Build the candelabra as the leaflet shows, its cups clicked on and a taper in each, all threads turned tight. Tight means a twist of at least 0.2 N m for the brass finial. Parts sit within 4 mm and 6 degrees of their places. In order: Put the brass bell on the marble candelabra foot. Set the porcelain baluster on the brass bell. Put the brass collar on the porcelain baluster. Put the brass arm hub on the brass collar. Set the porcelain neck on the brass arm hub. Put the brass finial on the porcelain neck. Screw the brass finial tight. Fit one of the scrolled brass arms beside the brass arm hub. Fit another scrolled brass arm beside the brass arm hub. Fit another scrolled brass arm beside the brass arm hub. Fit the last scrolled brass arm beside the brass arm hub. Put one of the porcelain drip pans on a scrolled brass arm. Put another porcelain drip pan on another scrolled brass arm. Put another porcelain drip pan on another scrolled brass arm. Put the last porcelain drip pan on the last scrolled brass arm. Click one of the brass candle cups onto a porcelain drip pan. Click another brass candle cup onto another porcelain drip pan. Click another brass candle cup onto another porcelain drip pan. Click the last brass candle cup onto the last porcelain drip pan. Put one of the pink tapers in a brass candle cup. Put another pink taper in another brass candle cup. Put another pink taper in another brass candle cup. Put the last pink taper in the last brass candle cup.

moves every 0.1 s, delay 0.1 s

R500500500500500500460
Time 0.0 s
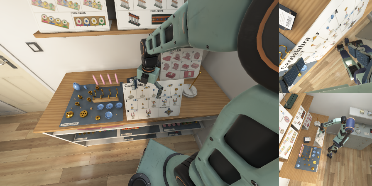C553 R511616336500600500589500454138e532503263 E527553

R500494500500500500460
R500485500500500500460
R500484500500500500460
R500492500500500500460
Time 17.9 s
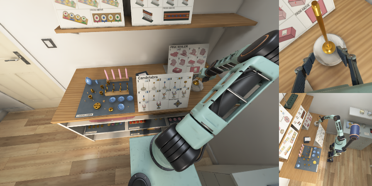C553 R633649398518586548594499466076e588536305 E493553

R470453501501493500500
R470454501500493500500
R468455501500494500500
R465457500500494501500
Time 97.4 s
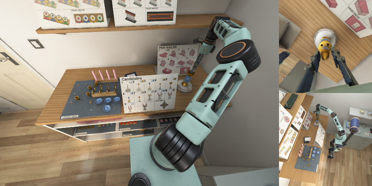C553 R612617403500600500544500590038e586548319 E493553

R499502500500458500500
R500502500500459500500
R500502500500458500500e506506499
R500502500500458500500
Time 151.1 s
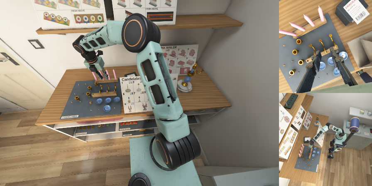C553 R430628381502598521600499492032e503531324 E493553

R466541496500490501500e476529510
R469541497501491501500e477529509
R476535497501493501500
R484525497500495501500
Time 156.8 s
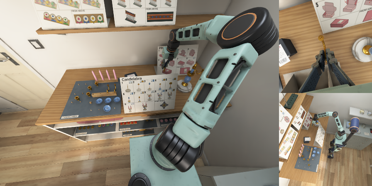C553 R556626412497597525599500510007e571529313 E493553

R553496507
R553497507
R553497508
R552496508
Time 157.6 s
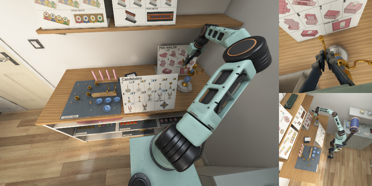C553 R603622419497597525600500510007e587545316 E493553

R514499502
hold
hold
R500499500
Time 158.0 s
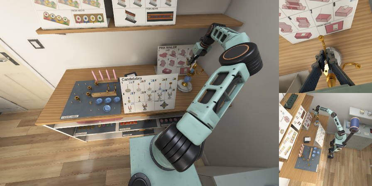C553 R611622420498597526600500510007e588549318 E493553

R500499499
R501501492501499501500
R501504484
R501504484501499500500
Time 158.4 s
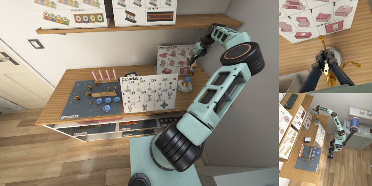C553 R611622418498597526599500510007e589548316 E493553

R500505489501499500500
R499506495
R500507498
hold
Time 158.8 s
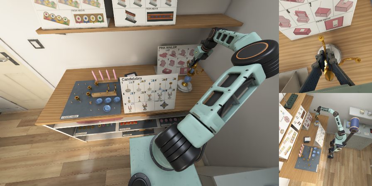C553 R611625413497596527599500511007e591544310 E493553

hold
hold
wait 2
R500505501
R500509501
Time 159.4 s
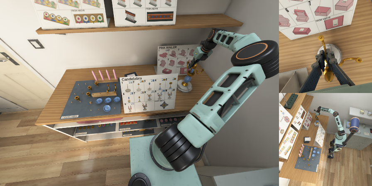C553 R611626413497596527599500511007e591544310 E493553

R500509501
R500505501500500500519
hold
R500501500
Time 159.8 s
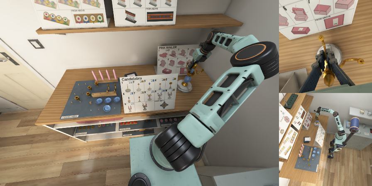C553 R611629414497596527599500511010e591545311 E493553

hold
hold
hold
hold
R499487497500500500506
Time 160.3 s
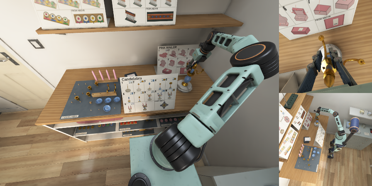C553 R611629413497596527599500511026e592546311 E493553

R496474496
R484469506499500500500
R469474519498500500500e484499517
R457482523497500500500
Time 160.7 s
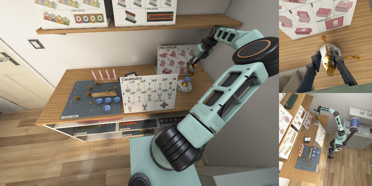C553 R608620414497596527599500511032e589542311 E493553

R452490518497500500500
R450496509497500500500
R447501502
R447504497498500499500
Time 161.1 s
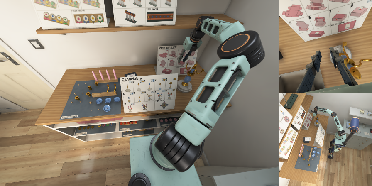C553 R588615421497597522599500511032e580540319 E493553

R447506492497500500500
R447508491497500500500e485489501
R448508491498500500500e485491502
R448508491498500500500e483492503
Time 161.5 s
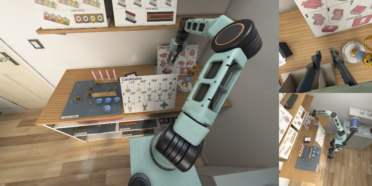C553 R564618419498598519599500511032e572534319 E493553

R447508490497500500500
R448509490497500500500
R448510489497500501500
R449510488497500501500
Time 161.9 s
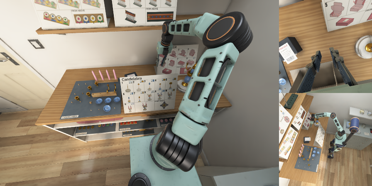C553 R542621414499599515599499510032e563531321 E493553

R448510488497500500500e480500508
R448511488e480501509
R449511488498500500500e478502509
R449511487497500500500e477504510
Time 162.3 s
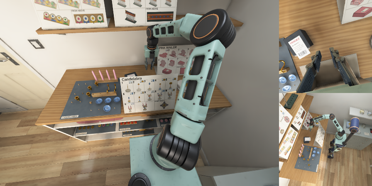C553 R519626409499599511599500510032e554530325 E493553

R448512486497500500500
R449513486497500500500
R450513486
R450513485498500501500
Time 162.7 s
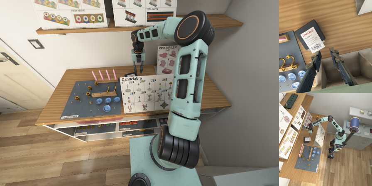C553 R497631403500600507599499510032e542532329 E493553

R451514485497500501500e475512511
R450515484497500500500e473514511
R451515485498500500500e471514509
R449514484498500500500e469515508
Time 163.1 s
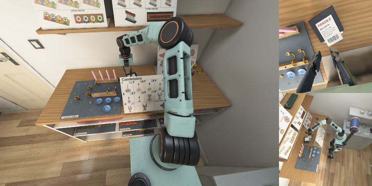C553 R475637397500600503600500510032e530537334 E493553

R451514484498500500500
R451515484498500500500
R451515484498500500500
R451514484498500500500
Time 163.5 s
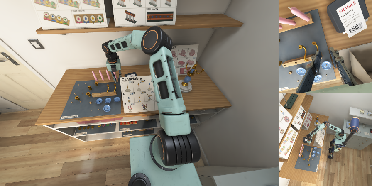C553 R452644390500600500600500510032e515544337 E493553

R452514485498500501500
R462512488498500501500
R473508491
R485504495
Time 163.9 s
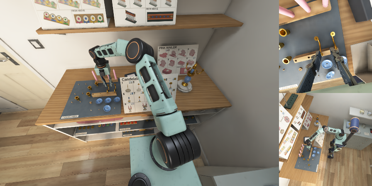C553 R433650384501600496600500510032e500553337 E493553

R495501498500500500500
hold
hold
R500512501e502508504
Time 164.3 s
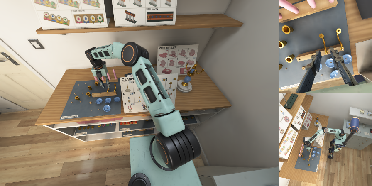C553 R429651383501600495600500510032e497556337 E493553

R500523501
R500526501
R499522500
R499518499
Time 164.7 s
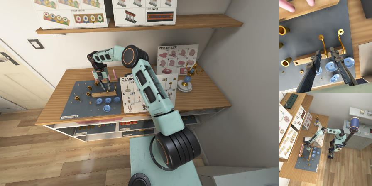C553 R429659383501600495600500510032e497560339 E493553

R500515499
R500508500
hold
hold
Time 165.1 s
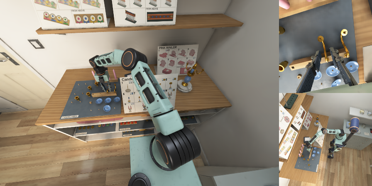C553 R429665383501600495600500510032e496563339 E493553

R500500500500500500468
hold
hold
hold
hold
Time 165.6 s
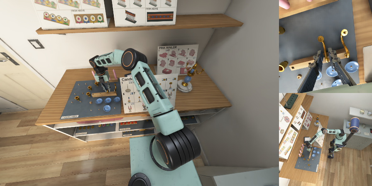C553 R429665383501600495600500510013e496563339 E493553

hold
hold
hold
R500491500
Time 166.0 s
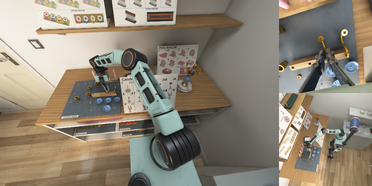C553 R429665383501600495600500510007e496563339 E493553

R501482500500501500500
R506471502500503500500
R512465504500507500500
R520465508500512500500e519478498
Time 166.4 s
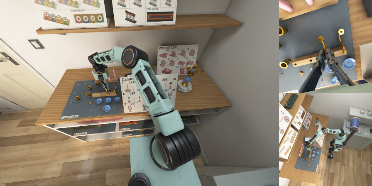C553 R430658383500600496600500508007e497558338 E493553

R527469510500517500500
R529471512500519500500
R530470512500518500500
R530471511499518500500
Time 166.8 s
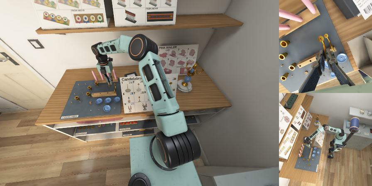C553 R440643387499600496599500484007e506548337 E493553

R530471511499519500500
R530472511500518499500
R531473510500518499500
R532475509500518499500
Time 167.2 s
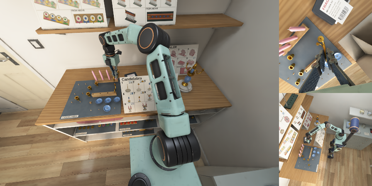C553 R454631392498600496591500457007e514539334 E493553

R533477509500518500500e519486493
R533479508500518500500e520487493
R535480508500519500500
R536481508500519499500
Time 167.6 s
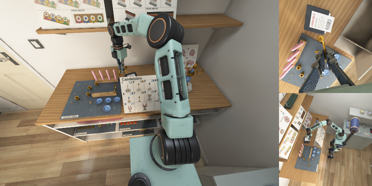C553 R468620396497600497575500434007e523532330 E493553

R537482506500518499500
R538484506500518499500
R538486505500518500500
R540487505500519499500
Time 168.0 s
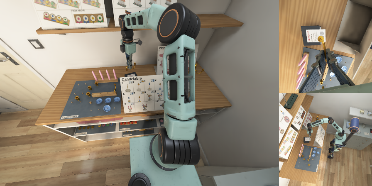C553 R484613399497600498553500415007e529526325 E493553

R539489504500518499500
R540490503500518499500e516493492
R542492503500519499500
R543494502499519500500
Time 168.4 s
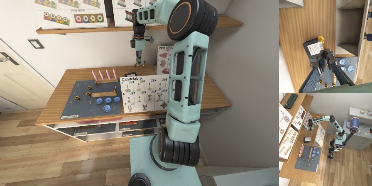C553 R502608400498600499527500404007e536522321 E493553

R542495501499518500500
R543496501500518499500
R543497500500518499500
R542498500500518499500
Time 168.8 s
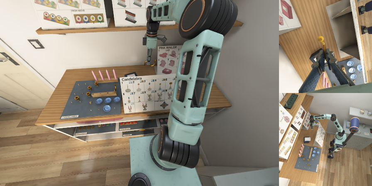C553 R521606401497600499499499400007e542520317 E493553

R543499500500519499500
R543501498500519499500
R542502497500519499500e514499495
R541503497500518499500
